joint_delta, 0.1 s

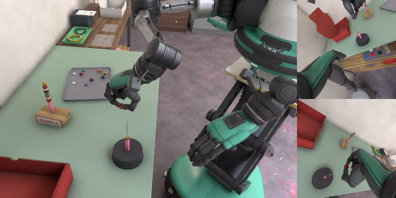R joints 89 37 -83 97 54 -116 122, 531 -201 175, 0 -1 -100, 33 -94 1, 3, tips 18 34 106, 19 59 108, 6 45 64, -10 42 58, -22 41 53. L joints 59 46 -60 127 47 -77 41, 437 52 147, 1 -1 -100, -86 51 -1, 96, tips 15 12 123, 21 -106 124, 4 -106 125, -13 -107 122, -28 -104 102. Torso joints 261. Camera 829 191 617, -55 -54 -64, -72 69 5

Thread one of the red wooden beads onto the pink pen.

R533440458452541512539497t501504499i500497498r500500500l500500500 L500499500500500499500500
